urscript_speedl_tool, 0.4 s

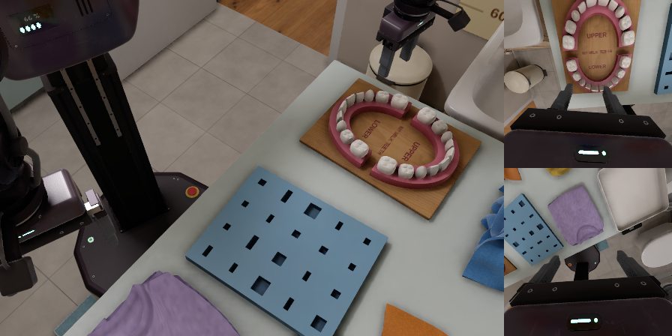R -227 499 219, 1 100 0, -87 1 -49, 110. L 278 645 702, 0 100 0, -75 0 -67, 58. Base. Camera 831, -1 82 57, 100 1 0

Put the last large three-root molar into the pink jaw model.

speedl(in_tool([0.005, -0.003, 0.001, 0.00, 0.00, 0.00]), a=5) # right
rq_move(0) # right
speedl(in_tool([0.007, -0.002, 0.001, -0.01, -0.01, 0.00]), a=5) # left
rq_move(121) # left
set_base([0.000, 0.000, 0.000])
